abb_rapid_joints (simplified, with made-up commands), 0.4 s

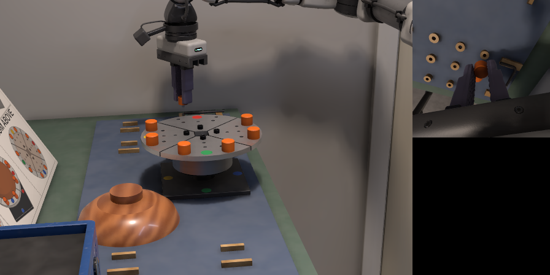R joints 76 96 -86 92 -84 93 -26, 716 -273 80, 1 0 -100, 67 -75 1, 18. Torso joints 571. Camera 589 959 446, 6 -94 -35, -100 -6 -3
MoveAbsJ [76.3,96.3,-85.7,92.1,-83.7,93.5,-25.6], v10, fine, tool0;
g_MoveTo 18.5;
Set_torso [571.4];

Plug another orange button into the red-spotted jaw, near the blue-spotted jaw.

MoveAbsJ [77.0,100.8,-79.2,104.7,-76.9,97.1,-12.2], v300, fine, tool0;
g_MoveTo 9.5;
